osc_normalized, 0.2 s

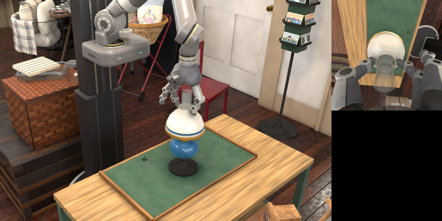R 646 -68 302, 0 0 -100, -100 -6 0, 55, tips 0 -43 176, 30 95 176, 0 36 178, -30 95 176. Camera 1496 -932 950, -65 59 -48, 66 75 2

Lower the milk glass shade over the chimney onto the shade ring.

[0.001, 0.001, 0.008, 0.000, 0.000, 0.000, 0.14, 0.000, -0.046, 0.000, 0.000, 0.044, -0.025, 0.000, 0.051, 0.001, 0.000, 0.040, -0.024]
